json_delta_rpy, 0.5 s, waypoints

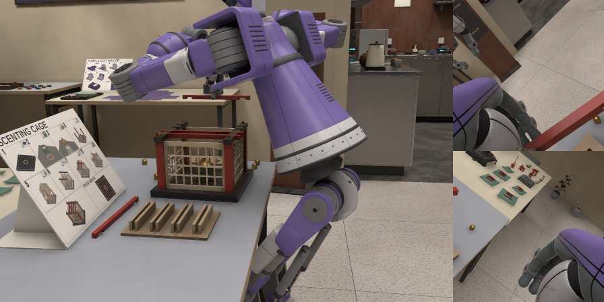R 396 -380 323, 0 0 -100, 91 42 0, 24, tips 15 27 124, 23 66 125, 7 66 125, -10 40 66. L 319 -142 272, 1 1 -100, -7 100 1, 8, tips 15 -34 125, 24 -58 125, 7 -58 126, -10 -41 61. Base. Camera -547 1183 481, 51 -82 -25, -85 -52 -2

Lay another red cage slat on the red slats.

{"right": {"position": {"x": 0.0, "y": -0.3, "z": 0.0}, "grip": 0.26, "thumb": {"thumb_x": 0.0, "thumb_y": -0.2, "thumb_z": 0.0}, "middle": {"middle_x": 0.0, "middle_y": 0.3, "middle_z": 0.0}, "ring": {"ring_x": 0.0, "ring_y": 0.0, "ring_z": -0.6}}, "left": {"position": {"x": -29.7, "y": -19.1, "z": -0.1}, "rotation": {"roll": -0.1, "pitch": 0.2, "yaw": -7.9}, "grip": 0.00, "thumb": {"thumb_x": 2.0, "thumb_y": -7.0, "thumb_z": -2.0}, "index": {"index_x": -0.5, "index_y": 2.7, "index_z": -0.9}, "middle": {"middle_x": -0.3, "middle_y": 3.5, "middle_z": -1.4}, "ring": {"ring_x": 0.0, "ring_y": -0.1, "ring_z": 0.0}}, "base": {"forward": 0.1, "left": 0.1, "turn_left": 0.0}}
